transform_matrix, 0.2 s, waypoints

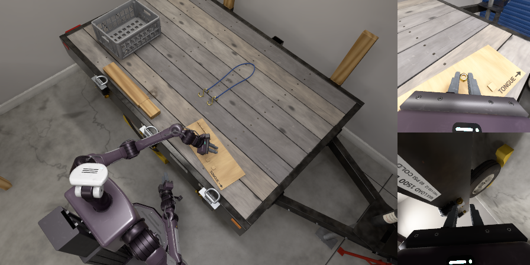R 396 69 650, 53 79 -32, -54 2 -84, 28. L 689 -64 813, 52 -57 -64, -77 -64 -5, 18. Base. Camera 109 -440 2246, 36 32 -88, 72 -70 4
right matrix: 0.657 -0.539 0.527 0.396 -0.615 0.022 0.788 0.069 -0.436 -0.842 -0.317 0.650; gripper: 0.028
left matrix: 0.377 -0.769 0.516 0.689 -0.514 -0.637 -0.575 -0.064 0.771 -0.049 -0.635 0.813; gripper: 0.018
base: 0.000 0.000 0.000

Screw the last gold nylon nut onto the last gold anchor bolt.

right matrix: 0.748 -0.346 0.566 0.403 -0.590 0.046 0.806 0.088 -0.305 -0.937 -0.170 0.643
left matrix: 0.279 -0.754 0.595 0.648 -0.464 -0.648 -0.603 -0.044 0.840 -0.108 -0.531 0.829; gripper: 0.000
